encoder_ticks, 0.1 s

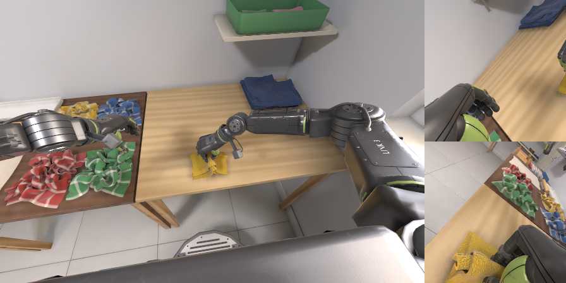R joints 72 33 -103 90 103 -35 -46, 438 -35 831, 1 4 -100, 2 100 4, 6, tips 14 25 124, 20 46 124, 3 46 125, -13 47 121, -28 49 109. L joints 109 66 -122 129 49 -47 61, 444 209 1001, 9 -3 -100, -93 35 -10, 50, tips 15 -14 124, 21 -79 125, 4 -80 126, -12 -80 122, -28 -81 109. Torso joints 471. Base. Head -8 54. Camera 96 -9 1430, 58 -8 -81, -14 -99 0
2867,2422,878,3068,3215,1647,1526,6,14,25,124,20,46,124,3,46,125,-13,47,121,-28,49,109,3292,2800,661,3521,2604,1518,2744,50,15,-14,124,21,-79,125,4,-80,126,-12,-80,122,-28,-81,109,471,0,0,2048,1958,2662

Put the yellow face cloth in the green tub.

2886,2429,876,3086,3217,1639,1542,0,18,57,113,19,32,117,5,39,121,-13,47,122,-28,50,109,3292,2800,661,3520,2604,1519,2744,50,15,-13,124,21,-79,125,4,-80,125,-12,-80,122,-28,-81,110,471,0,0,2048,1957,2661
